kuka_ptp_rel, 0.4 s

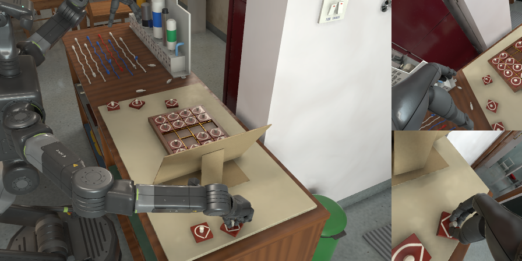R joints 95 70 -99 54 123 -52 -48, 555 -579 41, 0 0 -100, 94 34 0, 7, tips 15 34 125, 24 57 126, 6 55 126, -10 40 67, -21 39 60. L joints 118 38 -55 98 79 -115 54, 468 185 414, 0 0 -100, -100 0 0, 96, tips 15 12 123, 21 -106 124, 4 -106 125, -13 -107 122, -28 -104 102. Torso joints 204. Base. Camera 163 -1155 926, 33 72 -61, 91 -41 1

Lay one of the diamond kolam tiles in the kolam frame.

R: PTP_REL {A1 0.65, A2 0.30, A3 -0.26, A4 0.85, A5 -0.96, A6 0.01, A7 1.16}
R: GRIP(0.0)
R: SET_thumb({thumb_x 2.3, thumb_y 16.1, thumb_z -5.8})
R: SET_index({index_x -1.6, index_y -5.2, index_z -2.9})
R: SET_middle({middle_x 0.0, middle_y -5.9, middle_z -3.5})
R: SET_ring({ring_x 0.1, ring_y 0.0, ring_z -4.1})
R: SET_little({little_x 0.6, little_y 0.0, little_z -3.7})
